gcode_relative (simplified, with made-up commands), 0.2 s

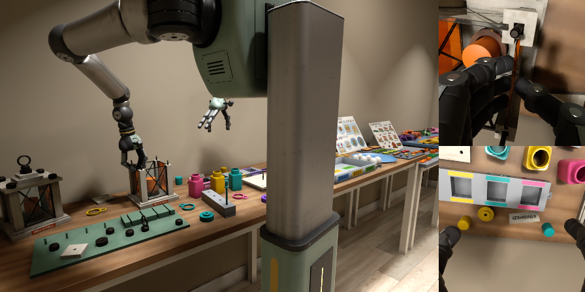R 471 -240 295, -1 3 -100, -6 100 3, 107, tips 0 -63 145, 23 103 129, 0 62 147, -23 103 129. L 568 143 151, -1 -15 -99, 3 99 -15, 1, tips 0 11 144, 23 -6 147, 0 -7 146, -23 -8 146. Base. Camera -416 543 426, 74 -65 -18, -66 -75 -2

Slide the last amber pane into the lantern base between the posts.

T1 G91 G1 X-26.4 Y-33.8 Z-25.2 A1.0 B0.0 C15.3 S92.0
T1 M100 (thumb) 0.0 3.0 0.2
T1 M100 (middle) 0.0 -6.5 0.0
T2 G91 G1 X-0.1 Y-0.9 Z2.5 A0.0 B0.0 C0.0 S3.1
T2 M100 (thumb) 0.0 3.9 0.5
T2 M100 (index) 0.0 -3.5 0.0
T2 M100 (middle) 0.0 -3.4 -0.1
T2 M100 (ring) 0.0 -3.6 -0.1
